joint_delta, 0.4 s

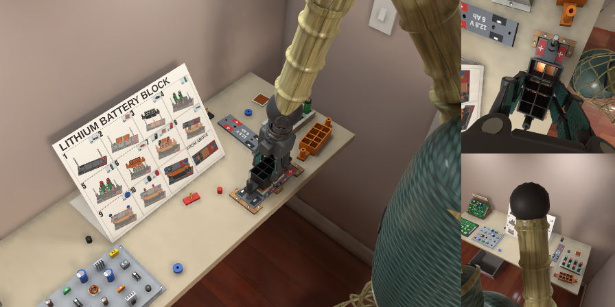R joints 151 -8 7 138 -5 -5 124, 517 -160 929, 12 -5 -99, -93 33 -13, 54. Torso joints 643. Camera 238 683 1964, 28 -60 -75, -91 -42 0

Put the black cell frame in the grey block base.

R473493497498505527498488
